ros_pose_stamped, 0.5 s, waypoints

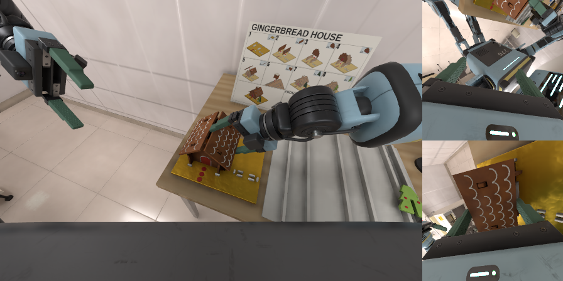R 429 -45 107, 25 65 -72, -24 -68 -69, 97. L 409 259 249, -59 -65 -48, 10 -65 75, 110. Base. Head 0 54. Camera 191 0 431, 59 0 -81, 0 -100 0
right_pose: {position: {x: 0.4287, y: -0.0450, z: 0.1066}, orientation: {x: -0.914, y: 0.159, z: -0.071, w: 0.367}}
right_gripper: {position: 0.0969}
left_pose: {position: {x: 0.4085, y: 0.2590, z: 0.2492}, orientation: {x: 0.857, y: -0.086, z: -0.301, w: 0.409}}
left_gripper: {position: 0.1099}
base: {forward: 0.0000, left: 0.0000, turn_left: 0.000}
head: {pan: -0.001, tilt: 0.943}

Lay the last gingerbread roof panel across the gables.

right_pose: {position: {x: 0.4294, y: -0.0431, z: 0.1045}, orientation: {x: -0.914, y: 0.158, z: -0.072, w: 0.367}}
right_gripper: {position: 0.1099}
left_pose: {position: {x: 0.4083, y: 0.2586, z: 0.2495}, orientation: {x: 0.857, y: -0.086, z: -0.301, w: 0.409}}
base: {forward: -0.0001, left: 0.0001, turn_left: 0.000}
